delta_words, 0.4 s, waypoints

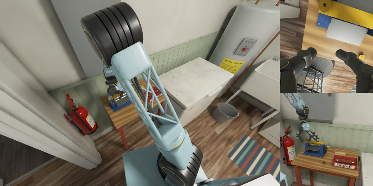R -195 726 575, -1 100 0, 69 1 73, 42, tips 0 -34 176, 30 124 157, 0 32 178, -30 125 157. Camera 917, 0 75 67, 100 0 0

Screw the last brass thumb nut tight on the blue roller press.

R right 53 down 8 near 14 ccw 41 close 1t500500500i500500500m500501500r500500500
